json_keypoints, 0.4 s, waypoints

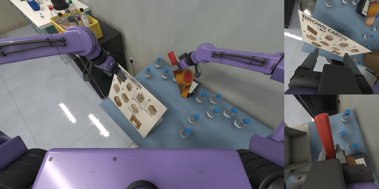R 602 -205 253, 39 38 -84, 67 -74 -2, 26. L 453 122 353, 11 -31 -94, -53 -82 21, 80. Base. Head 0 60. Camera 117 0 756, 50 0 -87, 0 -100 0
{"right": {"points": [555.5, -250.7, 354.4, 586.2, -188.1, 254.0, 617.4, -222.4, 252.9]}, "left": {"points": [439.1, 159.1, 466.5, 426.1, 80.6, 363.7, 479.1, 162.7, 342.9]}, "base": [0.0, 0.0, 0.000], "head": [0.000, 1.050]}

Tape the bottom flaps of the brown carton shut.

{"right": {"points": [555.7, -324.0, 439.9, 621.4, -250.2, 370.0, 639.3, -276.3, 366.5]}, "left": {"points": [454.1, 88.9, 462.1, 437.8, 13.4, 357.5, 508.7, 82.7, 344.3]}, "base": [0.1, 0.0, 0.000]}
